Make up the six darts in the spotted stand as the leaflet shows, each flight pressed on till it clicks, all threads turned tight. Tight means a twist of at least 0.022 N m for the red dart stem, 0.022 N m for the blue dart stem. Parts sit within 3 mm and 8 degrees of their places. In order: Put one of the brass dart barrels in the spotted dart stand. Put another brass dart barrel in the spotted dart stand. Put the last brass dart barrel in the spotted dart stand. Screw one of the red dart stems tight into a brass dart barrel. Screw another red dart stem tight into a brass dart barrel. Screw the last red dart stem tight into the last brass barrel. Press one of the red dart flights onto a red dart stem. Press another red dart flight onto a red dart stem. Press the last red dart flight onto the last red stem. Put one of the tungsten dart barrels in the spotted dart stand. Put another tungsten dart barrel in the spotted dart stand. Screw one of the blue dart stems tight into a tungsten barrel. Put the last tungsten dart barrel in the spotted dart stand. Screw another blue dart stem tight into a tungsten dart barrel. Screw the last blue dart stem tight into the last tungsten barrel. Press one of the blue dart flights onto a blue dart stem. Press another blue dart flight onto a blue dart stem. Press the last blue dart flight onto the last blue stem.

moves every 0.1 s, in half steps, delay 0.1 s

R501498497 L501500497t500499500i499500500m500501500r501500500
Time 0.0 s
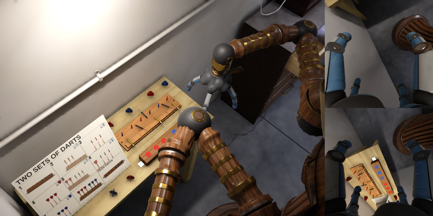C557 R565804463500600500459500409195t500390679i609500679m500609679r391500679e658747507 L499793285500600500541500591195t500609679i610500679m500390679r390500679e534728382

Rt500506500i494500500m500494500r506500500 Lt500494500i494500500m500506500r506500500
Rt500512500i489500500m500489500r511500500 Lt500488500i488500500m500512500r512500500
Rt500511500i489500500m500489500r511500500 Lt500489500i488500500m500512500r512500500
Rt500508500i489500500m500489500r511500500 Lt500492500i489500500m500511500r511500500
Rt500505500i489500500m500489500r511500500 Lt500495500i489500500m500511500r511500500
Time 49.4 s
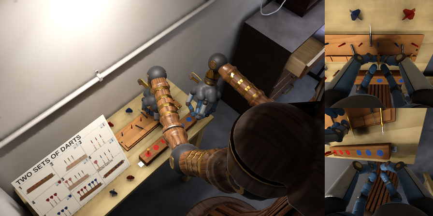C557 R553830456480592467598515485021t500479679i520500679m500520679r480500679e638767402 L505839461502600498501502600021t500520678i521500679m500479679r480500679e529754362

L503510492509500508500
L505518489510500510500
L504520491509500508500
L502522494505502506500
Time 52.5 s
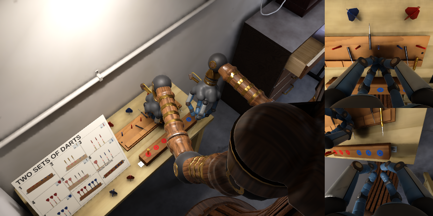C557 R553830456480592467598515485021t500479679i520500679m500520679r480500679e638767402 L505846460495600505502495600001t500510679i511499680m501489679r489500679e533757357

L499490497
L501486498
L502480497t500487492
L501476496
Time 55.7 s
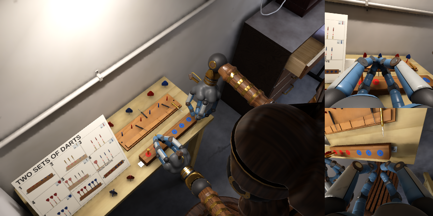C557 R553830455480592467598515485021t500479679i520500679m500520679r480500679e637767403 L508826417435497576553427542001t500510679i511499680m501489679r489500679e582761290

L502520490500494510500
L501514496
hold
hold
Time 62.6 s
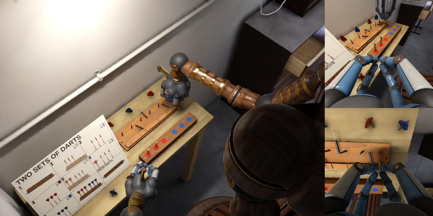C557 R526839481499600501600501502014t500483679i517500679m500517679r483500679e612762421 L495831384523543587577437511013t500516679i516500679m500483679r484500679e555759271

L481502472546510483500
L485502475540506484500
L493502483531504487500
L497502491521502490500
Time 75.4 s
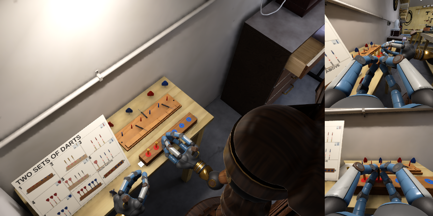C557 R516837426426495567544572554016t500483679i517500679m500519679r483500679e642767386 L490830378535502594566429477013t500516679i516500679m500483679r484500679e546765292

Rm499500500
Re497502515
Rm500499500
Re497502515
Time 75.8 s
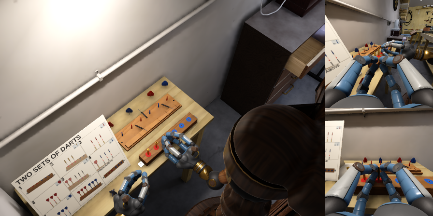C557 R516837426426495567544572554016t500483679i517500679m499518679r483500679e642767389 L490830378535502594566429477013t500516679i516500679m500483679r484500679e546765292

hold
hold
Re496502512
hold
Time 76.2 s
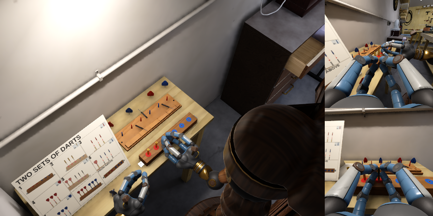C557 R516837426426495567544572554015t500483679i517500679m500517679r483500679e642767391 L490830378535502594566429477013t500516679i516500679m500483679r484500679e546765292

hold
Re496500512
hold
hold
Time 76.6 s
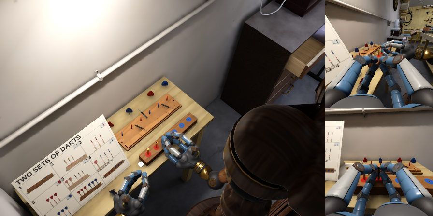C557 R516837425426495567544572554015t500483679i517500679m500517679r483500679e641767393 L490830378535502594566429477013t500516679i516500679m500483679r484500679e545765292

Re498502510
hold
hold
Re496500509
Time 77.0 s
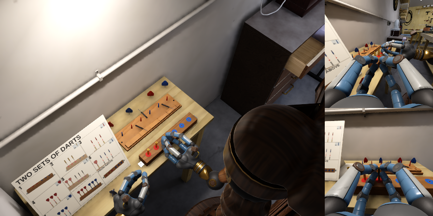C557 R516837426426495567544572554015t500483679i517500679m500517679r483500679e641767394 L490830378535502594566429477013t500516679i516500679m500483679r484500679e546765292

hold
hold
R503500502
Re496500509
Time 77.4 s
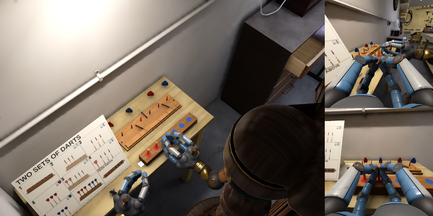C557 R516837426426495567544572554015t500483679i517500679m500517679r483500679e641767395 L490830378535502594566429477013t500516679i516500679m500483679r484500679e546765292

hold
R503498499
Re497500508
hold
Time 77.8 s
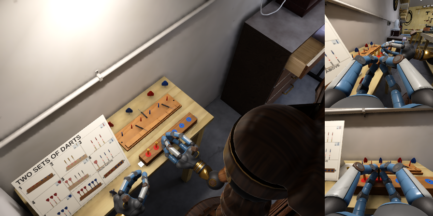C557 R516837426426495567544572554015t500483679i517500679m500517679r483500679e641767397 L490830378535502594566429477013t500516679i516500679m500483679r484500679e546765292

hold
R511496491 L504496515489500495500t500502500i502500500m500499500r498500500
R523492482e516500509 L506492531475498490500
R529490483498502496500e534500514 L509486550463496484500e523488446
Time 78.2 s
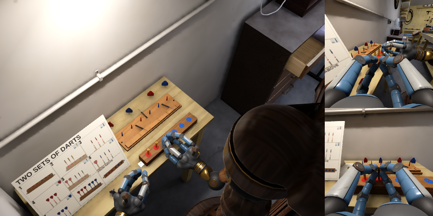C557 R518836424426495567544572554015t500483679i517500679m500517679r483500679e642767398 L490830381535509593564425484015t500517679i517500679m500483679r483500679e548764289

R530486489494502491500 L514484564452492479500
R531486494489504488500 L513484572447490478500
R526490501485502483500 L506486572449484479500
R520492506483500479500 L500488570450482480500
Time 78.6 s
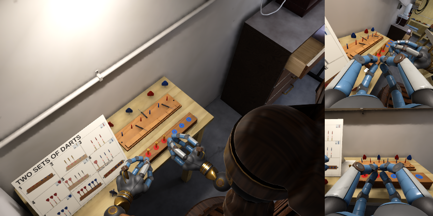C557 R524834422428508568552571547015t500483679i517500679m500517679r483500679e655767400 L492828396532538587550416518016t500518679i518500679m500482679r482500679e549762280

R519492508482500477500 L498488569452482481500e504510539
R520492509480494479500 L496488573451478483500e515520574
R523492513480486484500 L488490577447472485500e504520586
R526492515480482486500 L487492579446470487500
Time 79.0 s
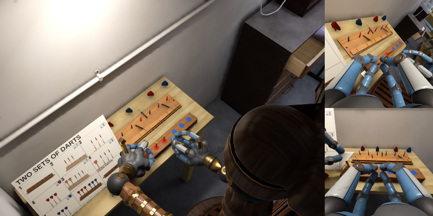C557 R528834424427529562561568539015t500483679i517500679m500517679r483500679e669764402 L490827411526564572533424556016t500518679i518500679m500482679r482500679e550766294

R524492514482478490500 L490494578448470488500
R523492513485476494500 L488496574450468492500
R523494513485476497500 L487496571452468496500
R521494512484476499500e548478533 L488496570452468496500
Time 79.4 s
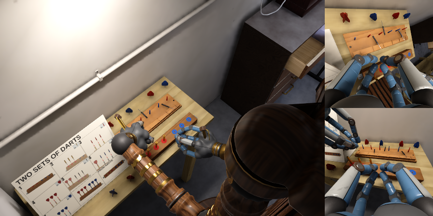C557 R532833427420541545559570541015t500483679i517500679m500517679r483500679e682759404 L487827427517586549511449585016t500518679i518500679m500482679r482500679e548767318

R521494512487472498500 L485500567455466498500
R523496513493468500500 L481504562456464504500e499474638
R521496515496466499500e534476553 L476508559455464505500
R521494515498464503500e529478547 L478510553459466506500
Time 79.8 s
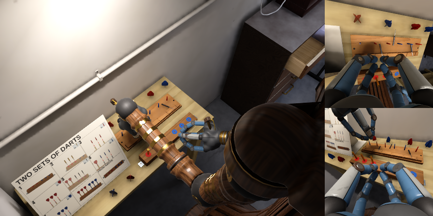C557 R537832429413545523550572548015t500483679i517500679m500517679r483500679e691754415 L482829441508597522486479597016t500518679i518500679m500482679r482500679e547762349

R520494516503460509500 L475514539467470506500
R523500513507456515500e515496486 L476520527473474508500
R522500510509456518500e499508460 L479518520478480507500
R520500509508462523500e480518452 L490514508
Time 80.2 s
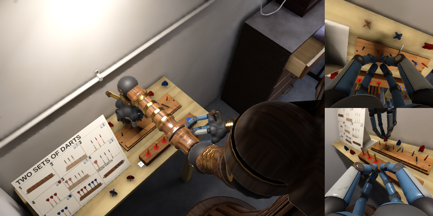C557 R541831431407535496525573563015t500483679i517500679m500517679r483500679e694753414 L476833448501600502467499594016t500518679i518500679m500482679r482500679e544753368

R518500510506468526500 L498514499496498502500
R518502513503470527500 L503516495
R516502511501472530500
R516502511500476532500 L501502498
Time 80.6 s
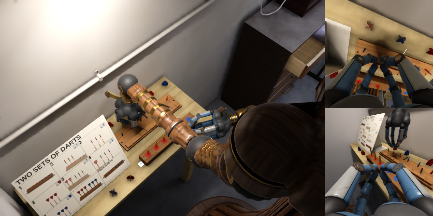C557 R545830433404516475494573568015t500483679i517500679m500517679r483500679e686757409 L476835448500600500466500594016t500518679i518500679m500482679r482500679e543752369

R513502509501482527500
R508502503499488519500
R502502497499492509500
hold
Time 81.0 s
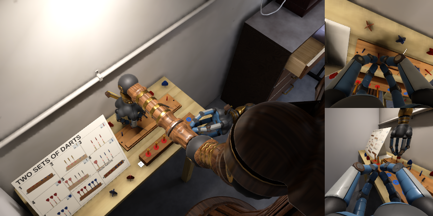C557 R548829435406501466477571567015t500483679i517500679m500517679r483500679e677761410 L476836448500600500466500594016t500518679i518500679m500482679r482500679e543752369

hold
hold
L501500498
hold
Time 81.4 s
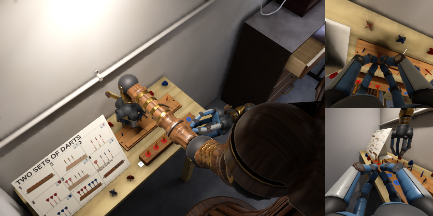C557 R547830435406501465476571567015t500483679i517500679m500517679r483500679e676761410 L476836448500600500466500594016t500518679i518500679m500482679r482500679e543752369

hold
hold
L499498494
R499498494 L497498493
hold
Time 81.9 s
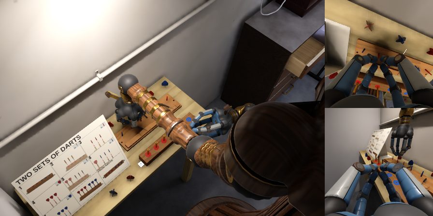C557 R547830435406501465476571566015t500483679i517500679m500517679r483500679e676761410 L475836448500600500466500594016t500518679i518500679m500482679r482500679e543752369

R499500494
R501500496
hold
hold
L499508497
